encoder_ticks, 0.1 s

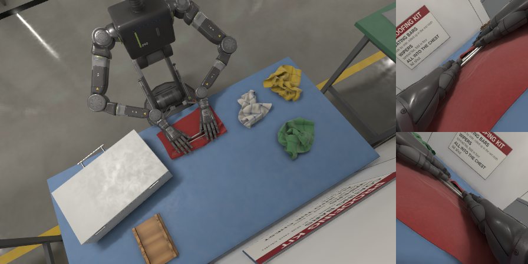R joints 58 36 -84 92 -4 -41 81, 595 -101 805, 44 12 -89, 86 24 46, 29, tips 55 104 74, 27 144 97, 5 153 103, -18 145 97, -40 124 84. L joints 62 30 -91 90 -5 -47 87, 593 60 802, 44 -12 -89, -87 21 -45, 29, tips 55 -104 75, 27 -145 95, 5 -152 103, -18 -144 98, -40 -123 85. Torso joints 286. Base. Camera 1054 -152 2019, -36 12 -92, 46 88 -6
2711,2462,1090,3093,1997,1581,2969,29,55,104,74,27,144,97,5,153,103,-18,145,97,-40,124,84,2758,2394,1017,3073,1990,1518,3043,29,55,-104,75,27,-145,95,5,-152,103,-18,-144,98,-40,-123,85,286,0,0,2048

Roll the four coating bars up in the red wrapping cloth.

2722,2450,1085,3064,2024,1596,2957,27,55,104,74,27,144,97,4,150,105,-18,140,103,-40,124,84,2769,2388,1007,3055,2006,1528,3042,28,55,-104,75,26,-141,99,5,-152,103,-18,-145,97,-40,-123,85,285,0,0,2048
